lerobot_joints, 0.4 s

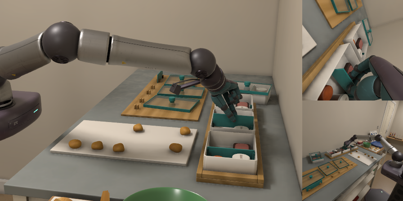R joints 22 70 58 49 -13 49 -102, 780 108 922, 49 5 -87, -3 100 4, 0, tips 15 40 124, 24 54 125, 7 54 125, -10 43 56, -22 41 51. Torso joints 631. Base. Camera 800 -1045 1322, -21 93 -30, 97 22 0
{"j1.pos": 22.1, "j2.pos": 70.4, "j3.pos": 57.6, "j4.pos": 49.2, "j5.pos": -12.9, "j6.pos": 48.9, "j7.pos": -101.9, "grip.pos": 0, "thumb_x.pos": 14.6, "thumb_y.pos": 40.5, "thumb_z.pos": 124.1, "index_x.pos": 23.9, "index_y.pos": 54.0, "index_z.pos": 125.0, "middle_x.pos": 6.7, "middle_y.pos": 54.4, "middle_z.pos": 124.9, "ring_x.pos": -9.9, "ring_y.pos": 42.8, "ring_z.pos": 56.4, "little_x.pos": -21.7, "little_y.pos": 41.5, "little_z.pos": 50.7, "t1.pos": 631.0, "forward.pos": 0.0, "left.pos": 0.0, "turn_left.pos": 0.0}

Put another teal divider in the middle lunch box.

{"j1.pos": 22.1, "j2.pos": 71.6, "j3.pos": 57.3, "j4.pos": 49.5, "j5.pos": -13.1, "j6.pos": 47.9, "j7.pos": -102.7, "grip.pos": 0, "thumb_x.pos": 15.9, "thumb_y.pos": 52.4, "thumb_z.pos": 119.9, "index_x.pos": 22.6, "index_y.pos": 48.6, "index_z.pos": 123.0, "middle_x.pos": 6.0, "middle_y.pos": 48.3, "middle_z.pos": 122.0, "ring_x.pos": -10.2, "ring_y.pos": 42.2, "ring_z.pos": 56.2, "little_x.pos": -21.0, "little_y.pos": 40.7, "little_z.pos": 51.2, "t1.pos": 630.8, "forward.pos": 0.0, "left.pos": 0.2, "turn_left.pos": 0.0}
